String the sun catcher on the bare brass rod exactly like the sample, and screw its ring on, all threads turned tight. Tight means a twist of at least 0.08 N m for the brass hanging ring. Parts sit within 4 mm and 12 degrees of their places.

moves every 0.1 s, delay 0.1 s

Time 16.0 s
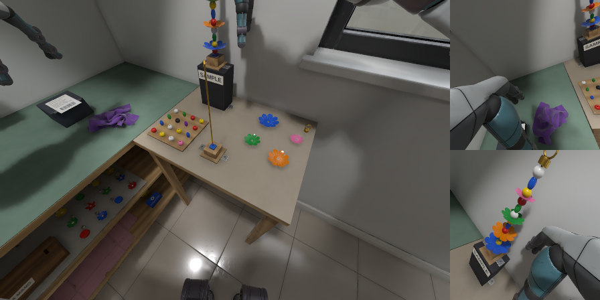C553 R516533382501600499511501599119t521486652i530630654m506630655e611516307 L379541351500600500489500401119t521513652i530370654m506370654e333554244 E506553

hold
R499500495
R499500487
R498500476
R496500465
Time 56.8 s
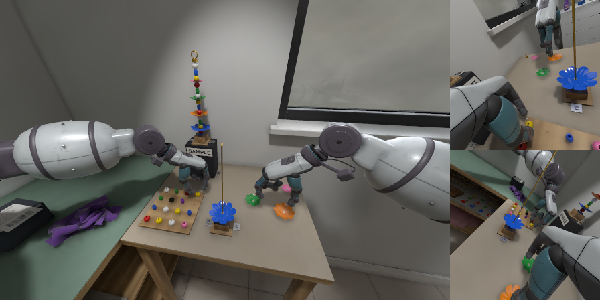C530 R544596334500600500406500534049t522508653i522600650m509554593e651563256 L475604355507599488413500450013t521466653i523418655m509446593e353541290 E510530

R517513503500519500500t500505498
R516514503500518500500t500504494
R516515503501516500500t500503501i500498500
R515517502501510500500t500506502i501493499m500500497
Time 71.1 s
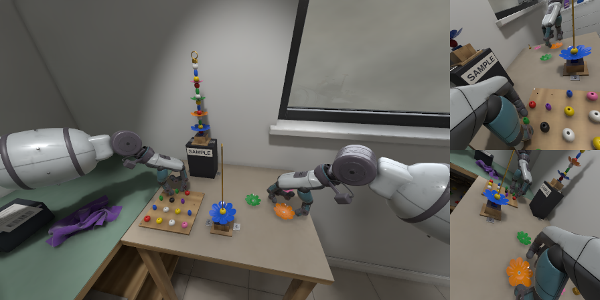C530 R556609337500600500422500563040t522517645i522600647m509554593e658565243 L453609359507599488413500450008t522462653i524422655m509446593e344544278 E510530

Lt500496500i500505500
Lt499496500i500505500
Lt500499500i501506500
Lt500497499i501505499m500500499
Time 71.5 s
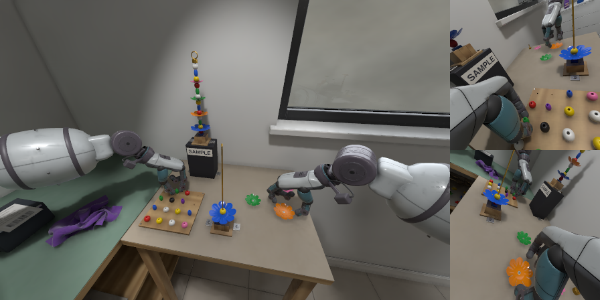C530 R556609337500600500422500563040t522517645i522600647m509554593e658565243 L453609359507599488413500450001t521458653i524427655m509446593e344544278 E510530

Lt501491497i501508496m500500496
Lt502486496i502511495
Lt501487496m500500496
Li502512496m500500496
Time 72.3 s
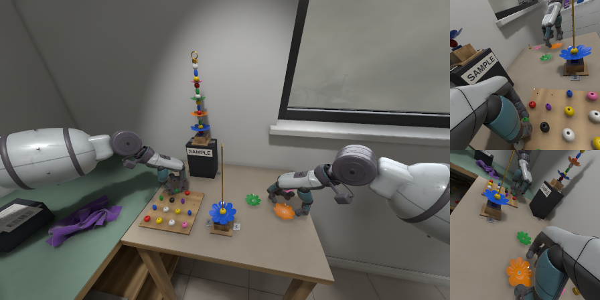C530 R556609337500600500422500563040t522517645i522600647m509554593e658565243 L453609359507599488413500450000t522457653i524429654m509446585e344544278 E510530

L500499500
L500496500m500500496
L500490500
L501481499m500499498
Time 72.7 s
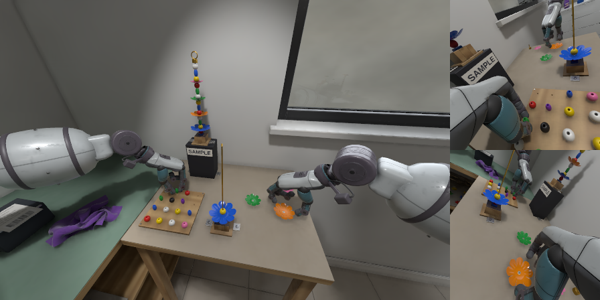C530 R556609337500600500422500563040t522517645i522600647m509554593e658565243 L453608359507599488413500450000t522457653i524429654m509445580e344543277 E510530

L504472497500501500500
L511463491500503500500e501489502
L518455487500505500500e504486506
L522452485500506501500e506487510
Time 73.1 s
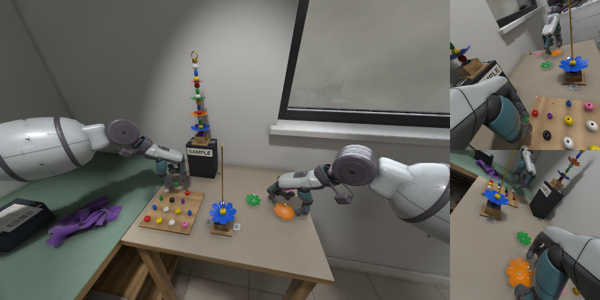C530 R556609337500600500422500563040t522517645i522600647m509554593e658565243 L456597357507599488412500452000t522457653i524429654m509445579e344541278 E510530

L523452484500507501500e509485513
L523453484499506500500
L523451485499506499500
L522453484499506500500
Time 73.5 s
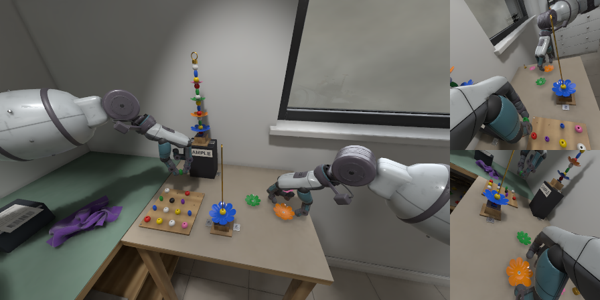C530 R556609337500600500422500563040t522517645i522600647m509554593e658565243 L465576351505599488408500460000t522457653i524429654m509445579e347535282 E510530

Re501500500 L522451484500506500500e513482515
L523451484500506500500e514479515
L523452484499507500500e517478517
L522452485499507500500
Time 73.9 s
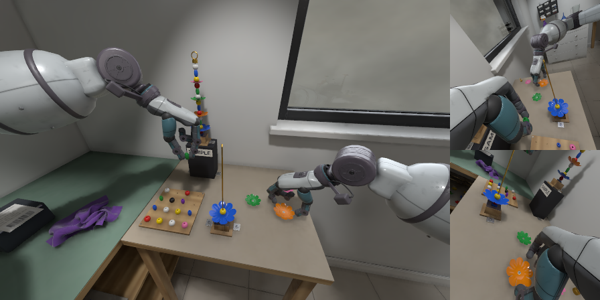C530 R556609337500600500422500563040t522517645i522600647m509554593e658565243 L476552343504599487405500469000t522457653i524429654m509445579e355525290 E510530

L523453484500506500500
L528458481500505500500
L533466477499504500500e522478517
L536480475e520480514
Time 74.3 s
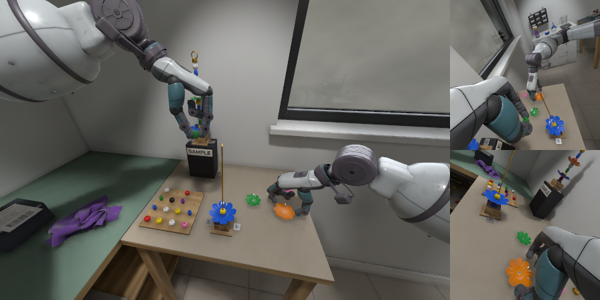C530 R556608337500600500422500563040t522517645i522600647m509554593e658565243 L486534336503599487403500477000t522457653i524429654m509445579e361518296 E510530

L536492474500501500500t502488497e518486513
L526504482e511494509
L513510491
L504509497
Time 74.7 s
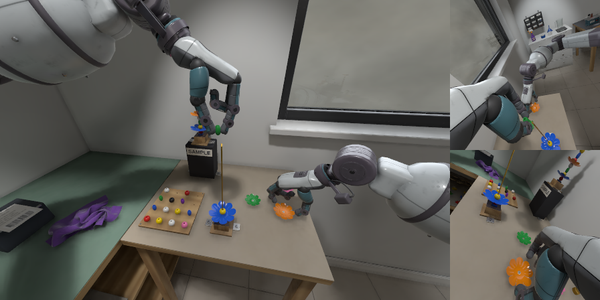C530 R556608337500600500422500563040t522517645i522600647m509554593e658565243 L500529326502599487402499479000t522457653i524429654m509444579e369512302 E510530

hold
L500500500
hold
hold
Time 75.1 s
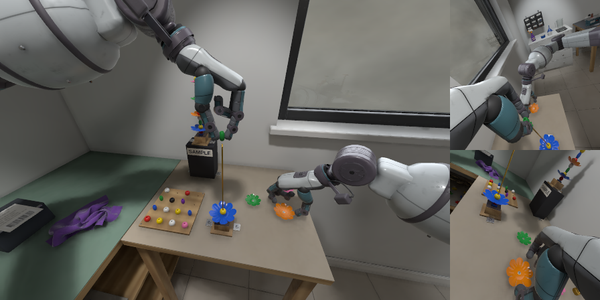C530 R556609337500600500422500563040t522517645i522600647m509554593e658565243 L501532325502599487402499479000t522457653i524429654m509445579e369512302 E510530

L500501500
L500503500
L500505500
L500506500
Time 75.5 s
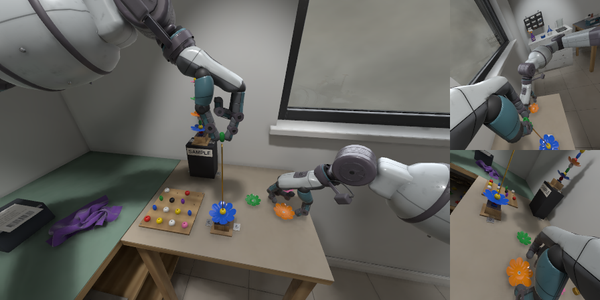C530 R556609337500600500422500563040t522517645i522600647m509554593e658565243 L501533325502599487402500479000t522457653i524429654m509444579e369513302 E510530

L500506500
L500506500
L500505500
hold
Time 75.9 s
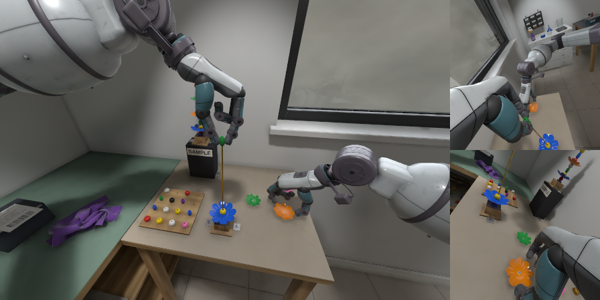C530 R556609337500600500422500563040t522517645i522600647m509554593e658565243 L501535325502599487402500479000t522457653i524429654m509445579e369514302 E510530

hold
L500502500
L500509501498500499500
L500518501497500499500
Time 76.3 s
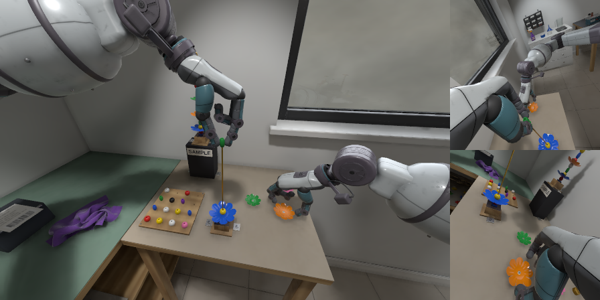C530 R556609337500600500422500563040t522517645i522600647m509554593e658565243 L501536325503599486402500479000t522457653i524429654m509444579e369515302 E510530

L499530502495500499500e495513499
L499539502494500499500e494517499
L500543501495500499500e494522500
L500543501496500499500e495521500
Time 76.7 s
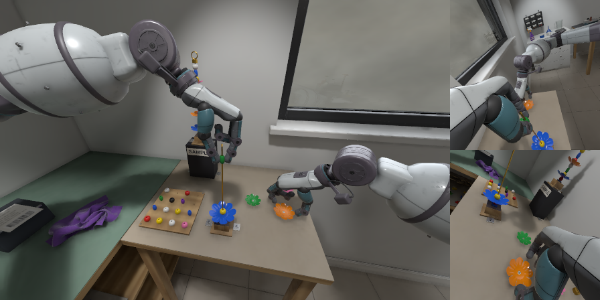C530 R556609337500600500422500563040t522517645i522600647m509554593e658565243 L501552326504598478402500479000t522457653i524429654m509444579e366523302 E510530

L500544501e496519499
L500543500e495516498
L500544500e495516498
L500543500e495516498
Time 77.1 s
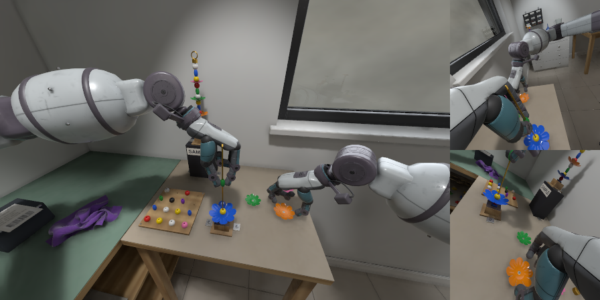C530 R556609337500600500422500563040t522517645i522600647m509554593e658565243 L501569326504597476402499480000t522457653i524429654m509444579e365529302 E510530

L500542500t502488496i502511497
L500539500
L500530500
L500520500t501491497i501509497
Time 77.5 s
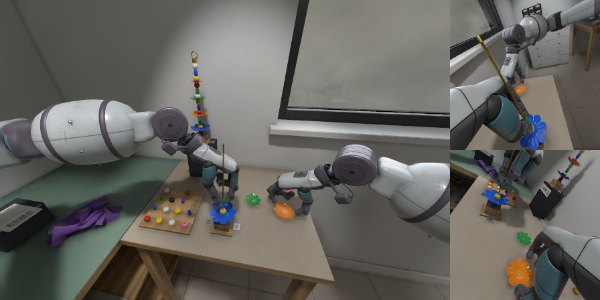C530 R556608337500600500422500563040t522517645i522600647m509554593e658565243 L501587325504597476402499480000t523456653i525428655m509445579e364536302 E510530

L500509500t500497499i500503499
Lt500501500i500500499
Li500499500
Lt500501500
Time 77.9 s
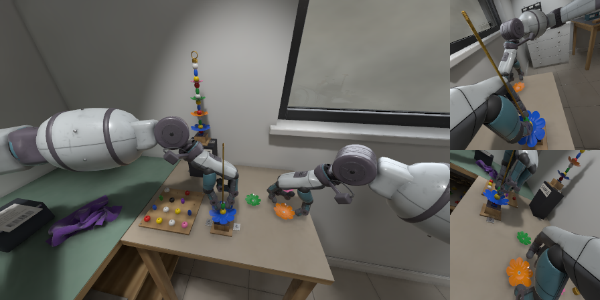C530 R556608337500600500422500563040t522517645i522600647m509554593e658565243 L501590326504597476402500479001t522458653i524427655m509444579e364538302 E510530

Lt500501500i500499500
Lt500503500i500497500
Lt500507500i499493500m500501503
Lt500507500i499493500m500500505
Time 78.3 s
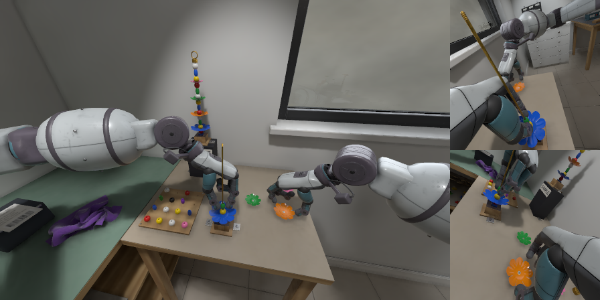C530 R556608337500600500422500563040t522517645i522600647m509554593e658565243 L501590326504597477402500479005t522460653i524424655m509445579e364538302 E510530

Lt499505500m500503507
Lm500501508
Lm500499505
Lm500498504
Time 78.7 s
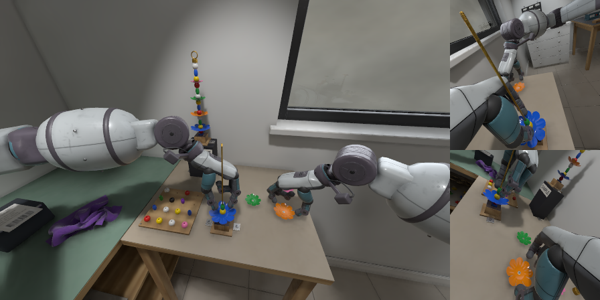C530 R556608337500600500422500563040t522517645i522600647m509554593e658565243 L501590326504597477402500479013t522466653i523418655m509447588e364538302 E510530

Lm500500503
Lm500500503
hold
Lm500500502
L500499502
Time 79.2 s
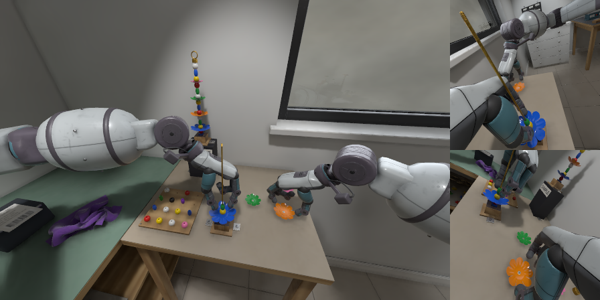C530 R556608337500600500422500563040t522517645i522600647m509554593e658565243 L501590326504597477402500479014t521466653i523418655m509446592e364538302 E510530

L498494510
L494489519e500494500
L485492525501498500500e495496495
L475499524501495500500e487499487
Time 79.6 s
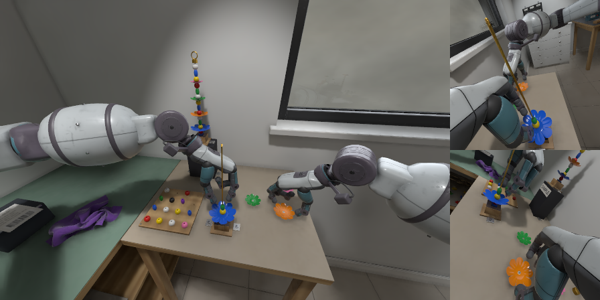C530 R556609337500600500422500563040t522517645i522600647m509554593e658565243 L499587331505597477402500479013t521466653i523418655m509446593e364538302 E510530

L463510508502492501500e473502472
L454515491504489501500
L449518481504487501500
L449518480504487502500
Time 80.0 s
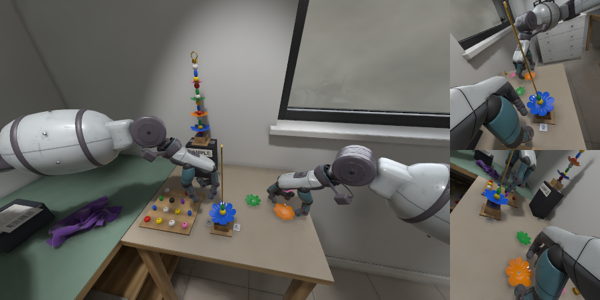C530 R556609337500600500422500563040t522517645i522600647m509554593e658565242 L482592333507598481406500466013t521466653i523418655m509446593e354538291 E510530

L452518482504488502500
L457519484503490502500
L468520488502494501500
L480520493
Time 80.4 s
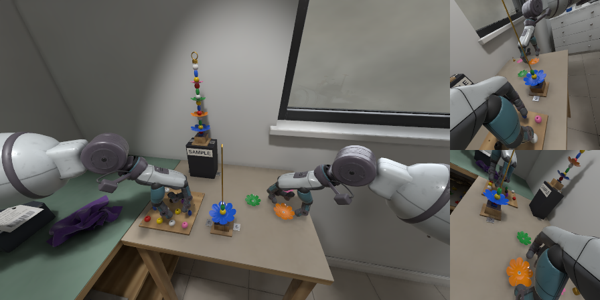C530 R556609337500600500422500563040t522517645i522600647m509554593e658565243 L462600326507599488413500451013t521466653i523418655m509446593e338541266 E510530

L491513498
hold
hold
hold
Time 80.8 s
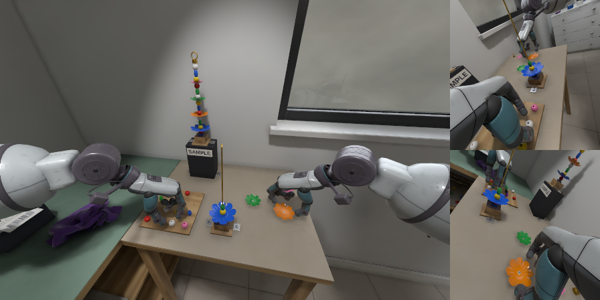C530 R556609337500600500422500563040t522517645i522600647m509554593e658565243 L459605325507599488413500450013t521466653i523418655m509446593e335542260 E510530

hold
L500503500
L500505500
L500506500
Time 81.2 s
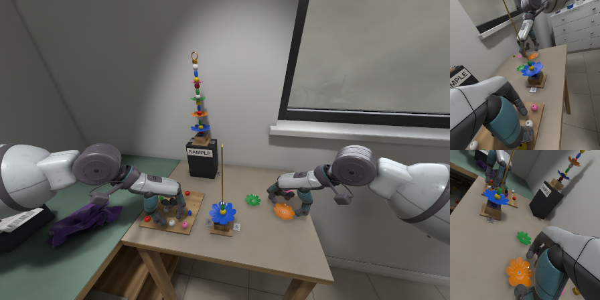C530 R556609337500600500422500563040t522517645i522600647m509554593e658565243 L459605325507599488413500451013t521466653i523418655m509446593e335542260 E510530

L500505500
L500506500
L500506500
L500506500
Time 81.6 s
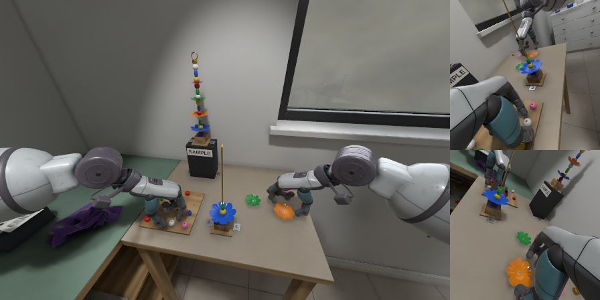C530 R556609337500600500422500563040t522517645i522600647m509554593e658565243 L459608325507599488413500451013t521466653i523418655m509446593e335543261 E510530

L500505500
L500505500
L500500500
hold
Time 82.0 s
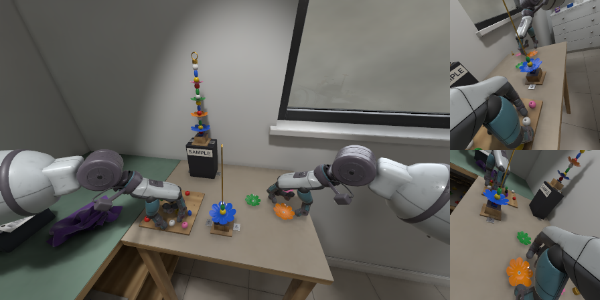C530 R556609337500600500422500563040t522517645i522600647m509554593e658565243 L459609325507599488413500451013t521466653i523419655m509446593e335543261 E510530

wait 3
Li499499500
Li500501500
Lt500496500i500505500
hold
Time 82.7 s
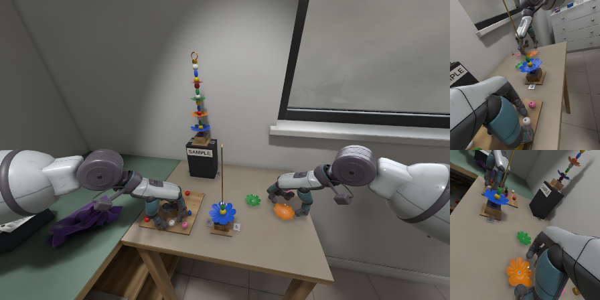C530 R556609337500600500422500563040t522517645i522600647m509554593e658565243 L459609325507599488413500451013t521466653i523419655m509446593e335543261 E510530

Lt500496500i501506500
Lt500497500i501506500
Lt500497500i501506500
Lt500501500i500502499
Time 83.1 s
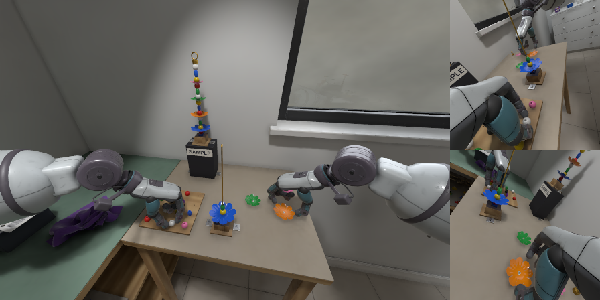C530 R556609337500600500422500563040t522517645i522600647m509554593e658565243 L459609325507599488413500451006t522462653i524425655m509446593e335543261 E510530

Lt500495499i501506498m500500498
Lt501490497i502510496m500501496
Lt501487496i502512496
Lm500500496
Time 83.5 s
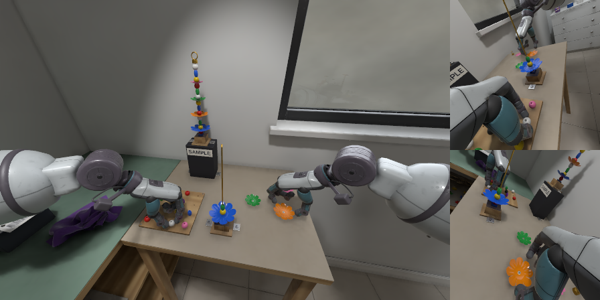C530 R556609337500600500422500563040t522517645i522600647m509554593e658565243 L459609325507599488413500451003t522461653i524427655m509446590e335543261 E510530

Li502512496m500500496
Lt501489497m500500496
Lm500500496
Lm500500496
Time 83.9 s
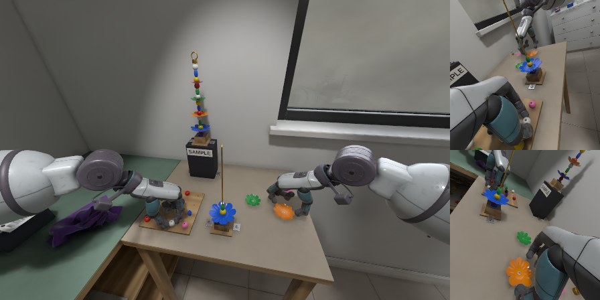C530 R556609337500600500422500563040t522517645i522600647m509554593e658565243 L459609325507599488413500451003t522460652i525427654m509446585e335543261 E510530

hold
Lm500500496
hold
L500497500
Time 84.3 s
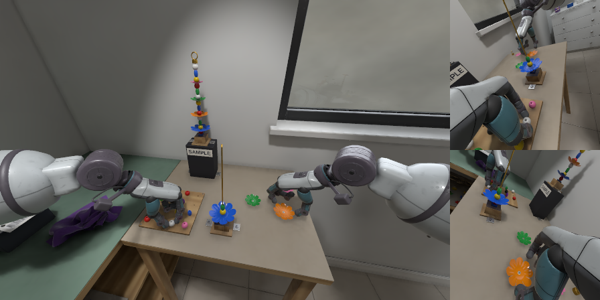C530 R556609337500600500422500563040t522517645i522600647m509554593e658565243 L459609325507599488413500451003t522460652i525427654m509446581e335543261 E510530

L500492500m500498499
L501484500
L502477500
L506467500500502500500
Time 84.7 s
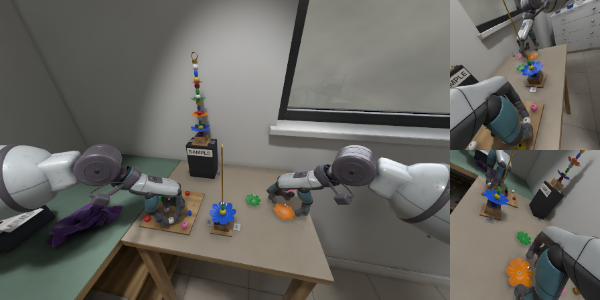C530 R556609337500600500422500563040t522517645i522600647m509554593e658565243 L459603325507599488413500450004t522460652i525427654m509444579e335542261 E510530

L512457500500504500500
L516452500500506501500
L517451500500506501500e511487523
L517451501499506500500e511486523
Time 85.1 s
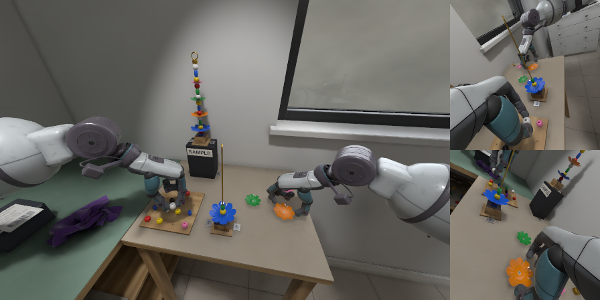C530 R556609337500600500422500563040t522517645i522600647m509554593e658565243 L464586325506599488410500456004t522460652i525427654m509444579e337540265 E510530

L517451501499506500500e512486524
L518451500499506500500e515484526
L518450501500506500500
L517451501500507500500
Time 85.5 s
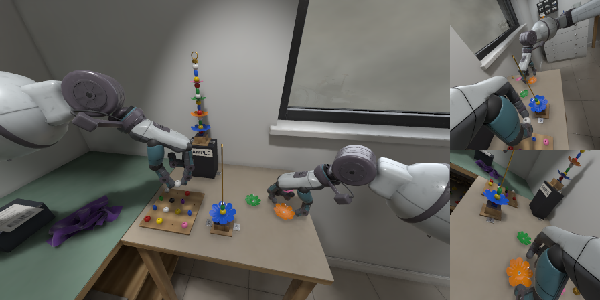C530 R556609337500600500422500563040t522517645i522600647m509554593e658565243 L472564325505599487407500464004t522460652i525427654m509444579e343533275 E510530

L517451500500507500500
L517451500499506500500e520479524
L518451501499506500500e520478523
L525457501500505500500e525478526
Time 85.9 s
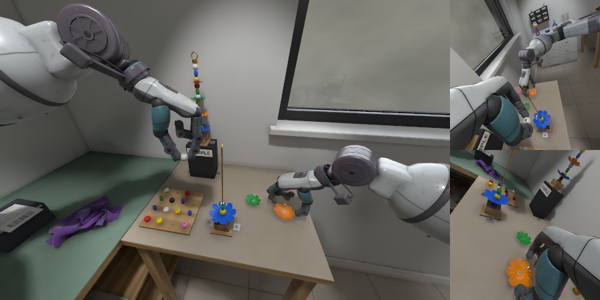C530 R556609337500600500422500563040t522517645i522600647m509554593e658565243 L480540325503599486403500475004t522460652i525427654m509444579e354523289 E510530

L534465501500504500500e530478529
L540478502500503500500
L542491501
L532503501
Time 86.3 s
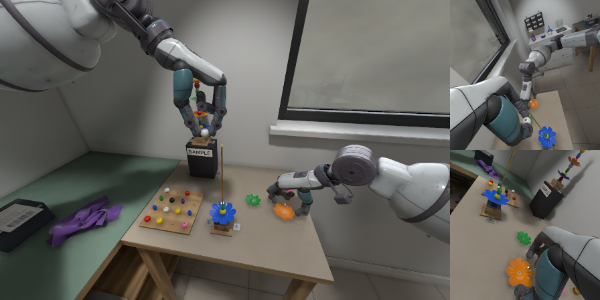C530 R556609337500600500422500563040t522517645i522600647m509554593e658565243 L496529326502599486402499479004t522460652i525427654m509444579e367515301 E510530

L517510501
L505509500
hold
hold
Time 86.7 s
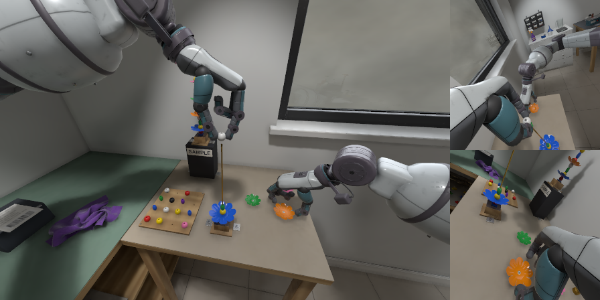C530 R556609337500600500422500563040t522517645i522600647m509554593e658565243 L501532326502599486402499479004t522460652i525427654m509444579e370516304 E510530

hold
hold
L501502500
L501503500
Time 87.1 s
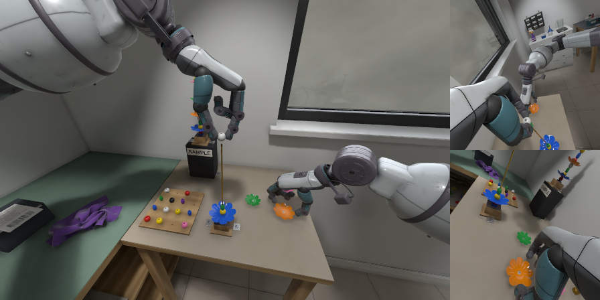C530 R556609337500600500422500563040t522517645i522600647m509554593e658565243 L501532326503599486402500479004t522460652i525427654m509444579e370516304 E510530

L501504500t502488497i501511497
L500505500e498499498
L500506500
L500505500
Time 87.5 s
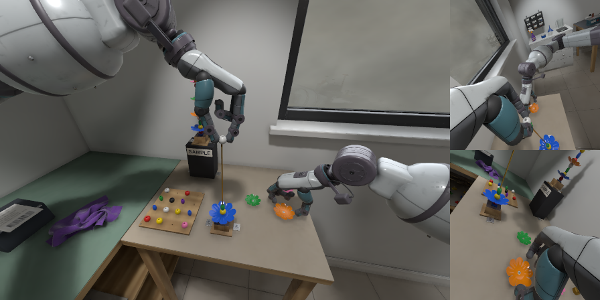C530 R556609337500600500422500563040t522517645i522600647m509554593e658565243 L501534326503599487402500479003t523459652i524427655m509444579e370516304 E510530

L500506501
L500504501
hold
hold
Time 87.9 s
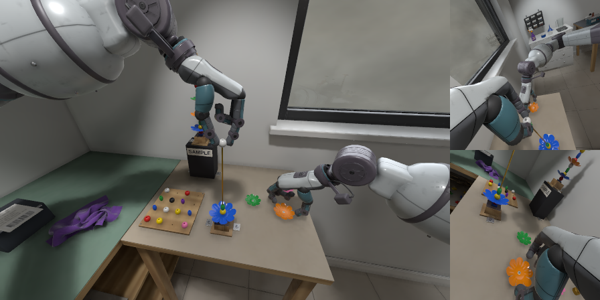C530 R556609337500600500422500563040t522517645i522600647m509554593e658565243 L501536326503599486402500479003t523459652i524427655m509444579e369517303 E510530

L500508500499500500500
L500517500497500499500
L499526501496500499500
L499530502495500499500e496513499
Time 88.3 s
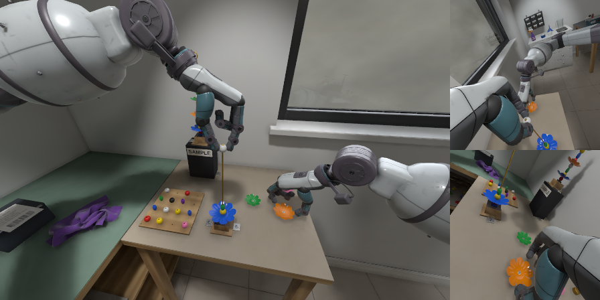C530 R556609337500600500422500563040t522517645i522600647m509554593e658565243 L501541326504599484402500479003t523459652i524427655m509444579e369519304 E510530

L500532502495500499500
L500532501495500499500
L500532500
L500531501
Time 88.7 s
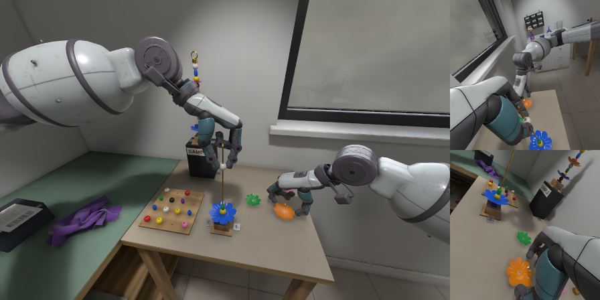C530 R556608337500600500422500563040t522517645i522600647m509554593e658565243 L501554326505597477402499479003t523459652i524427655m509444579e367526303 E510530

L500531501t500490497i502513496e494511497
L500532500e495510497
L500532499e496513498
L500532500e496512498
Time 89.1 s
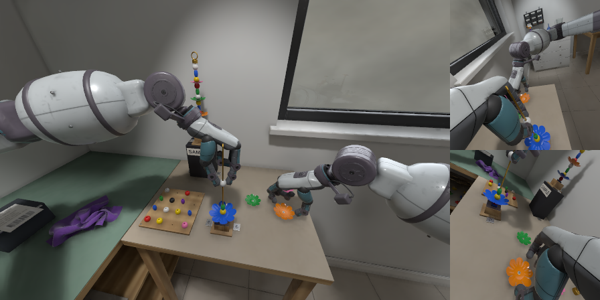C530 R556609337500600500422500563040t522517645i522600647m509554593e658565243 L501568326505597477402500479003t523460653i524427655m509444579e366531303 E510530

L500531501
L500529500
L500525500
L500518500t500492498i501509497
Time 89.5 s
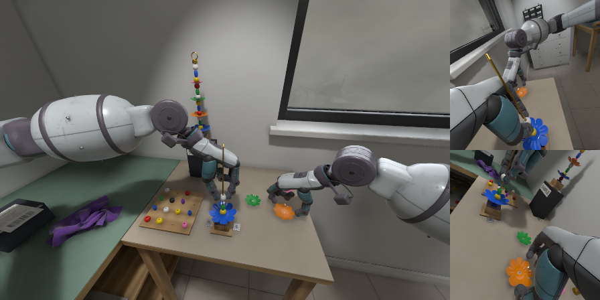C530 R556609337500600500422500563040t522517645i522600647m509554593e658565243 L501582326504597477402499479004t523460653i524427655m509444579e365537303 E510530

L500509500t500497499i500503499
Lt500501500i500499500
hold
Lt500501500i500499500
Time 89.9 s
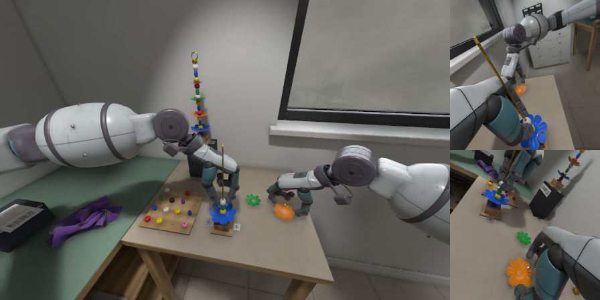C530 R556609337500600500422500563040t522517645i522600647m509554593e658565243 L501585326504597477402499479006t522462653i524426655m509444579e364539302 E510530

L500500500
Lt500503500i499497500
Lt500506500i499493500m500501503
Lm500503505
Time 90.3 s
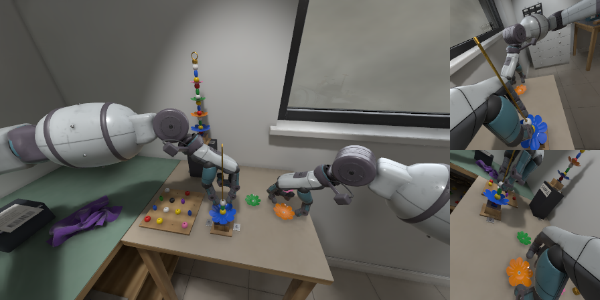C530 R556609337500600500422500563040t522517645i522600647m509554593e658565243 L501585326504597477402499479009t522464653i524424655m509444579e364539302 E510530

Lt499502501m500501509
hold
Lt499498500m500500505
Lm499500503
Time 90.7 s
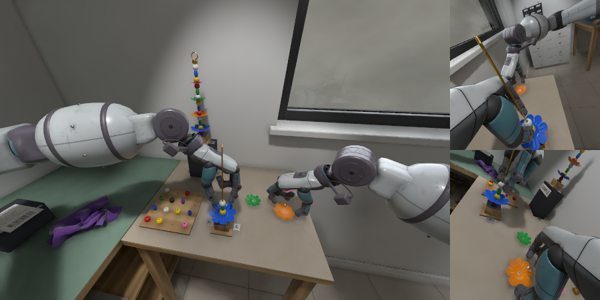C530 R556609337500600500422500563040t522517645i522600647m509554593e658565243 L501585326504597477402499479014t522467654i523418655m509446588e364539302 E510530

Lm499500503
Lm500500503
L500499501m500499502
L498494508
L496490517m500499501
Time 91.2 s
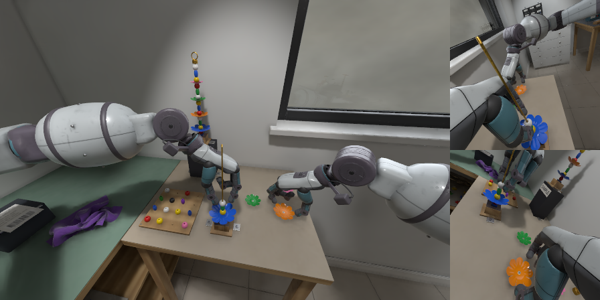C530 R556609337500600500422500563040t522517645i522600647m509554593e658565243 L501585327504597477402499479013t521465653i523418655m509446592e365539302 E510530

L492491527e502496502
L488496533500499500500e500496500
L478506531501495500500
L468515526503491501500
